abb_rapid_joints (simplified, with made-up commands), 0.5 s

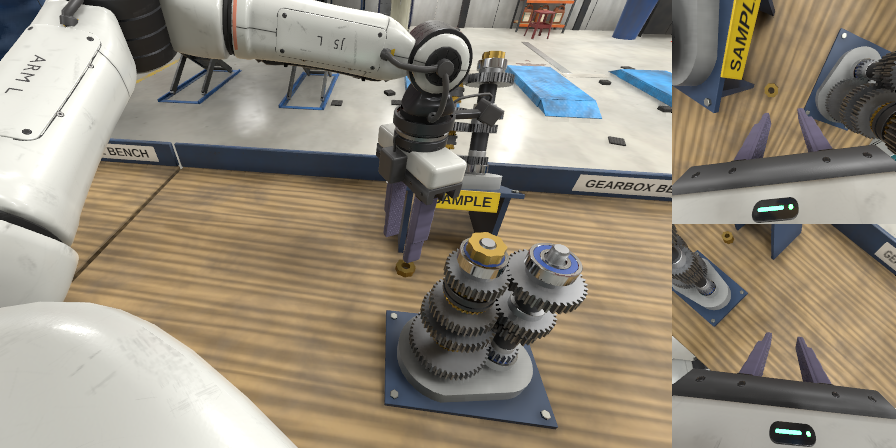R joints 96 42 -86 77 -74 76 -31, 593 -173 145, 19 41 -89, 91 -41 0, 46. L joints 119 40 -118 96 -68 80 20, 482 215 112, 0 0 -100, -48 -88 0, 51. Torso joints 317. Base. Head 40 40. Camera 135 55 456, 58 49 -64, 65 -76 0
T_ROB_R: MoveAbsJ [95.8,42.2,-85.7,77.2,-73.9,75.6,-30.9], v10, fine, tool0;
T_ROB_R: g_MoveTo 45.5;
T_ROB_L: MoveAbsJ [119.2,39.6,-118.2,95.7,-68.3,80.1,20.2], v10, fine, tool0;
T_ROB_L: g_MoveTo 50.7;
Set_torso [317.2];
Set_base [0.0,0.0,0.0];
Set_head [40.2,40.2];

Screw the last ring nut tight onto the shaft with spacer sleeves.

T_ROB_L: MoveAbsJ [118.0,38.9,-123.4,97.0,-69.9,73.6,41.7], v80, fine, tool0;
